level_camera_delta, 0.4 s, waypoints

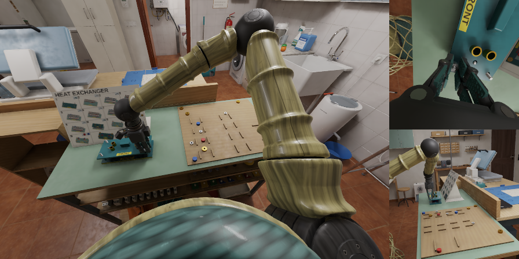R -245 522 384, 1 100 0, -15 0 99, 15. Base. Head -19 46. Camera 597, 0 71 70, 100 0 0

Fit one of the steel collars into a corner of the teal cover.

R500501500500500500512 B500500500
